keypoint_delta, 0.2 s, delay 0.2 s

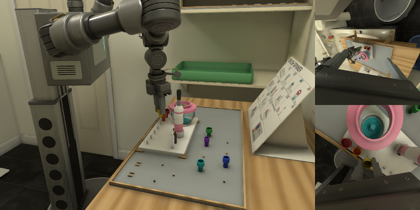R 4 350 894, 7 100 4, 54 0 -84, 25. L -47 109 1209, -7 80 -59, 53 53 66, 110. Base. Camera 440, -1 35 94, 100 2 0

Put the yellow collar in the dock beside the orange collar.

R500503500503501495497501505 L500500500 B500500500
